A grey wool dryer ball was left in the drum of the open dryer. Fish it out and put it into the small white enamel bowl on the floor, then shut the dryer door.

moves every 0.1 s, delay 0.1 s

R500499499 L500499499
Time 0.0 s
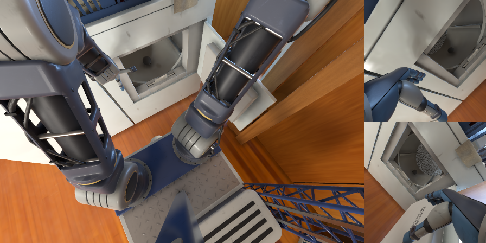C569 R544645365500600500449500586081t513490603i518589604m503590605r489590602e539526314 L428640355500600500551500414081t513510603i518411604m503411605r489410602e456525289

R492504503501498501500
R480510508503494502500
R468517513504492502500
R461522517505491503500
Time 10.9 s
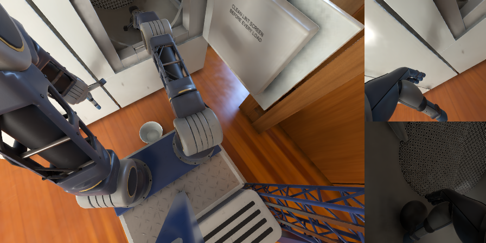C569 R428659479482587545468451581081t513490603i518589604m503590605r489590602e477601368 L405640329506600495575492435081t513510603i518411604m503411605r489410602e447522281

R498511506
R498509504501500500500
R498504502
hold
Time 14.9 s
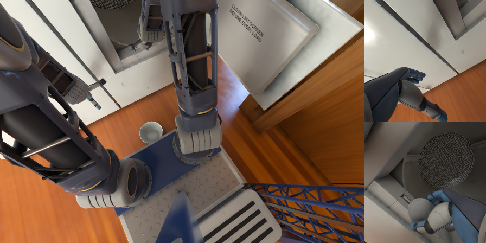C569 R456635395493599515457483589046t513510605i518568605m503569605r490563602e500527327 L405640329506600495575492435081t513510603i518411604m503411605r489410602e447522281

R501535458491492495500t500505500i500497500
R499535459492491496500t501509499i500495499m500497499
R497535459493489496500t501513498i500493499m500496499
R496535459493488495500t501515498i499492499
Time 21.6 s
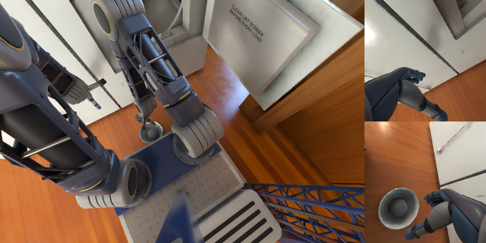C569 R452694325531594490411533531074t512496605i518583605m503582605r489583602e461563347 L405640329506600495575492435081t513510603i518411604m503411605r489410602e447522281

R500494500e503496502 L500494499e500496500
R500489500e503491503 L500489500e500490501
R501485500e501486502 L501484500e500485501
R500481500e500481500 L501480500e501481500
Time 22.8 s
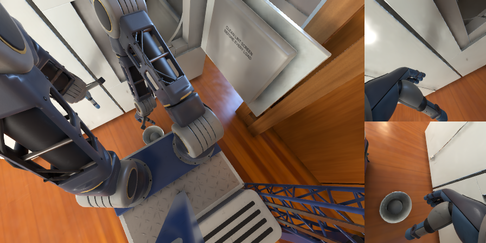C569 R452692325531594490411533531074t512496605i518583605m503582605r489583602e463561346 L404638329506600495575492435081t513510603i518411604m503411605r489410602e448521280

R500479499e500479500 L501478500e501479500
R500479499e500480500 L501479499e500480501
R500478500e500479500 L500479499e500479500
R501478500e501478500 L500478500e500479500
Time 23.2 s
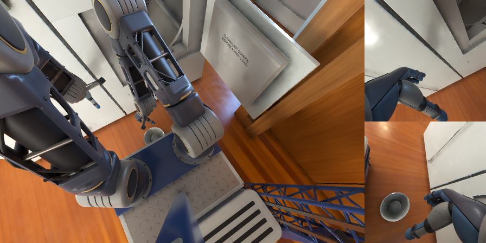C569 R452692325531594490411533531074t512496605i518583605m503582605r489583602e463561346 L405638329506600495575492435081t513510603i518411604m503411605r489410602e448521279

R500479500e500480500 L500478500e500480501
R500480500e500480501 L501479500e500480501
R500479499e500480500 L501479499e499480501
R500478499e500479500 L500478499e500479500
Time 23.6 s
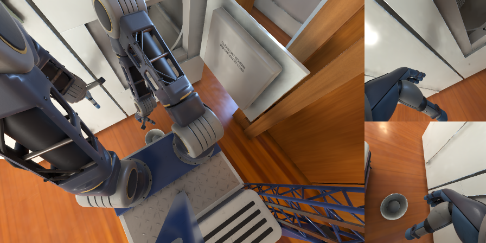C569 R452692325531594490411533531074t512496605i518583605m503582605r489583602e463561347 L405638329506600495575492435081t513510603i518411604m503411605r489410602e448521279

R500478500e500479500 L500478499e500479500
R500479500e500480500 L500479500e499480501
R500480500e500481501 L500480500e499480501
R501480500e500480500 L501479500e500480501
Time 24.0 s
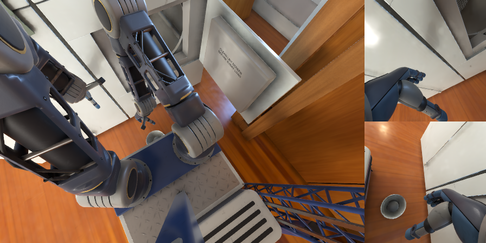C569 R452692325531594490411533531074t512496605i518583605m503582605r489583602e463561347 L404638329506600495575492435081t513510603i518411604m503411605r489410602e448521280

R501481500e499482501 L501481499e498480502
R500485499e497486503 L501485499e494481505
R500491499e498492503 L500490499e495488504
Re499497501
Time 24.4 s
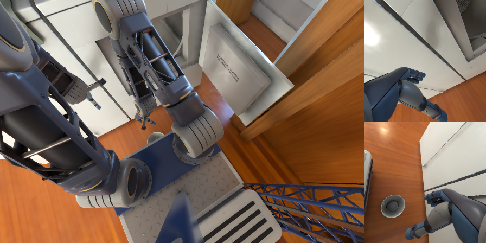C569 R452694325531594490411533531074t512496605i518583605m503582605r489583602e462564347 L405640329506600495575492435081t513510603i518411604m503411605r489410602e447522281

R500498500
hold
hold
hold
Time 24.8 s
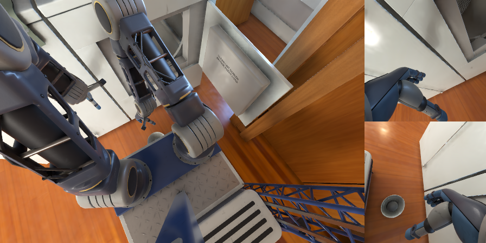C569 R452693325531594490411533531074t512496605i518583605m503582605r489583602e462563347 L405640329506600495575492435081t513510603i518411604m503411605r489410602e447522281

hold
R501496500e501497501 L501496500e500497501
R501492500e501493501 L501492500e500493501
R500487499e500488500 L500486500e500487501
R500482499e500483500 L500482499e499483501
R500477500e500478499 L501477499e501479499
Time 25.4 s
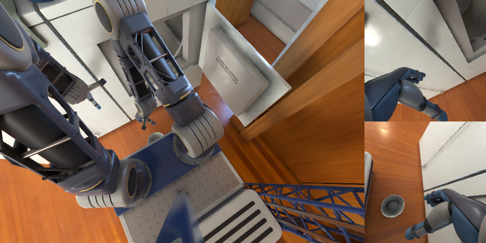C569 R452693325531594490411533531074t512496605i518583605m503582605r489583602e462562347 L405640329506600495575492435081t513510603i518411604m503411605r489410602e447521281

R500474500e502474498 L501473499e504477497
R500473499e502473498 L500473500e505477497
R501476499e501477499 L500476500e502479499
R501479500e500479500 L501478499e500480500
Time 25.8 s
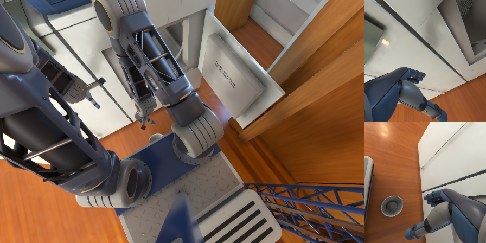C569 R452692325531594490411533531074t512496605i518583605m503582605r489583602e463560346 L405638329506600495575492435081t513510603i518411604m503411605r489410602e448520279

R500479500e500479500 L501478499e500479500
R500478500e500478500 L500478499e501479501
R500479499e500479500 L500479499e499480502
R500478499e500479500 L500479500e500479501
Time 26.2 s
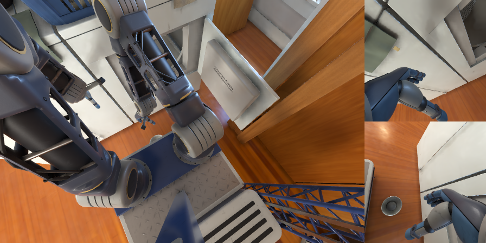C569 R452692325531594490411533531074t512496605i518583605m503582605r489583602e463560346 L405638329506600495575492435081t513510603i518411604m503411605r489410602e449520279

R500479499e500480500 L500479499e499480501
R501478500e500479500 L501478499e500479500
R500478500e500478500 L501477499e500479500
R500477500e500478500 L501477500e501479500
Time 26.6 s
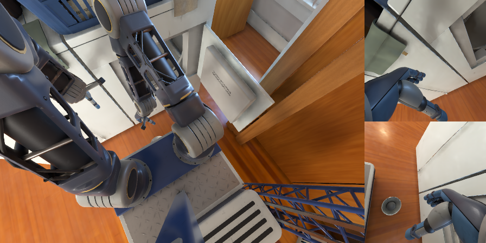C569 R452692325531594490411533531074t512496605i518583605m503582605r489583602e463560346 L405638329506600495575492435081t513510603i518411604m503411605r489410602e449520279

R500480499e500480501 L500479500e499480501
R501480499e500481501 L500480499e499480501
R500480500e500480501 L500480499e499480501
R500478500e500479500 L501479499e500480500
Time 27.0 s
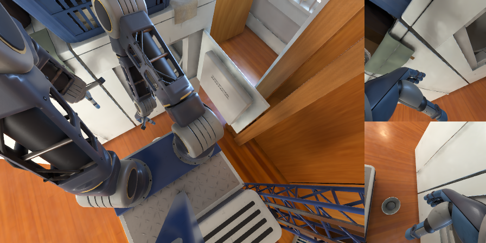C569 R452692325531594490411533531074t512496605i518583605m503582605r489583602e463560346 L405638329506600495575492435081t513510603i518411604m503411605r489410602e448520279

R501479499e500479500 L501478500e500480500
R501479499e500480500 L501478500e500480500
R500479500e500480500 L501479499e500480501
R500480500e499481501 L500480499e499480502
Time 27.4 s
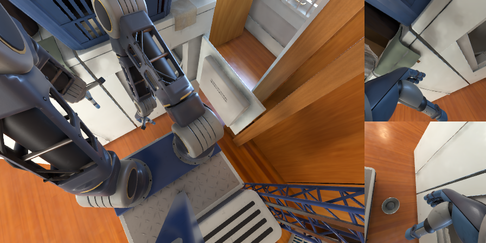C569 R452692325531594490411533531074t512496605i518583605m503582605r489583602e463560346 L405638329506600495575492435081t513510603i518411604m503411605r489410602e448520279

R500484499e498485503 L500483499e495481504
R500489499e498490503 L501488499e494485505
R501494499e499495502 L501494499
R501497500e500498500
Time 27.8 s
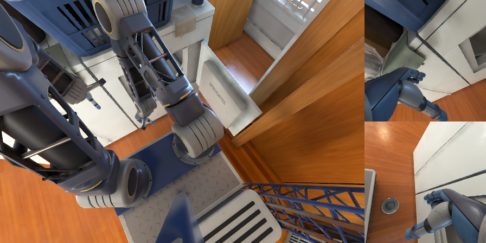C569 R452694325531594490411533531074t512496605i518583605m503582605r489583602e462564348 L405640329506600495575492435081t513510603i518411604m503411605r489410602e447522281

Re501498499
hold
hold
R502498501i499499500m500499500r500499500
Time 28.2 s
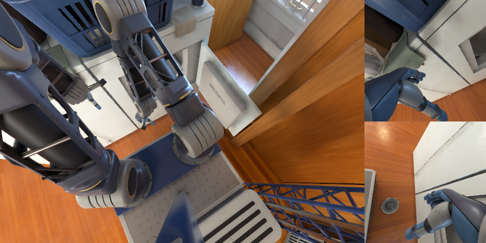C569 R452694325531594490411533531074t512496605i518583605m503582605r489583602e462563347 L405640329506600495575492435081t513510603i518411604m503411605r489410602e447522281

R510495509499503498500t500503500i499498500r500497500
R520490520498507497500t500511501i499493501m500496500r500494500
R528486529498511497500t500503500i500495500m500495500
R534484534499512498500t500502499m500495500r500495500
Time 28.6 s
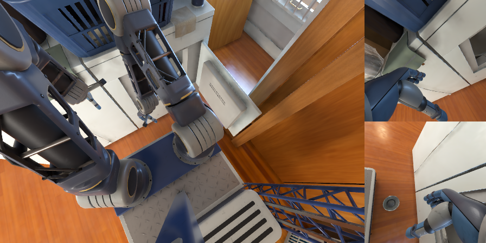C569 R457691331533593486414536536065t512502605i517578606m503580605r490579602e471558350 L405640329506600495575492435081t513510603i518411604m503411605r489410602e447522281

R537483536499513498500t500500499i500498499m500495500r500496500
R538483535499513498500t500507499i500497499m500495500r500495500
R538483535499513499500t500504500i500495500m500495500r500495500
R538484535499512499500t500505500i500494500m500495500r500495500
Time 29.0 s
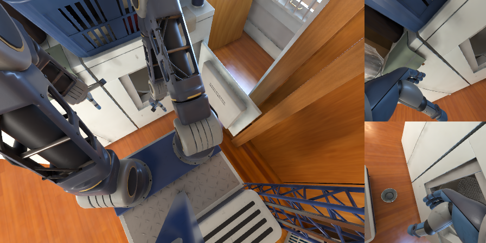C569 R473684346532592478424539551056t512505604i517574605m503573605r490573602e491550352 L405640329506600495575492435081t513510603i518411604m503411605r489410602e447522281

R539484534500512499500t500505500i500494500m500495500r500495500
R540483533500512499500i500495500m500495500r500495500
R540483532499512500500t500504500i500495500m500495500r500495500
R541483532500512500500t500504500i500495500m500495500r500495500
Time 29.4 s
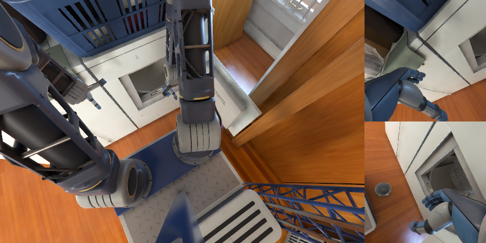C569 R490677361529592472434540564044t512510604i517567605m503567605r490567602e510544350 L405640329506600495575492435081t513510603i518411604m503411605r489410602e447522281

R542484531500511500500t500504500i500495500m500495500r500495500
R543484529500511500500t500509500i500496500m500495500r500495500
R543484528500511500500t500504500i500496500m500495500r500495500
R544484527500510500500t500509500i500496500m500495500r500495500
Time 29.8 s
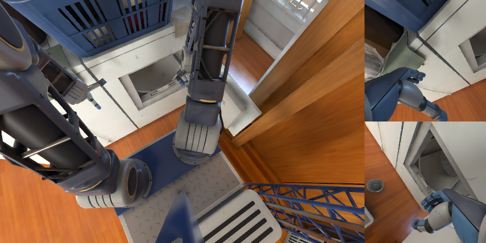C569 R508671374523591467446540574031t512517604i517561605m503561605r490561602e526541345 L405640329506600495575492435081t513510603i518411604m503411605r489410602e447522281

R545484525501509500500t500504500i500496500m500495500r500495500
R547484523501509500500t500504500i500496500m500495500r500495500
R547484522501509500500t500504500i500496500m500495500r500495500
R548485520502509501500t500504500i500491500m500495500r500495500
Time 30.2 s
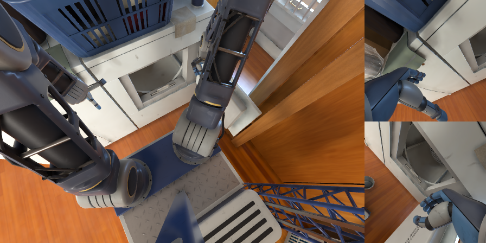C569 R527664385518592464457540581021t513522605i517556605m503555605r490554602e539541340 L405640329506600495575492435081t513510603i518411604m503411605r489410602e447522281

R549486517502508501500t500504500i500496500m500495500r500495500
R550486516502507501500t500505500i500495500m500496500
R550486516502507501500t500505500i500497500m500497500
R550486515502507500500t500504498i500497499m500498499
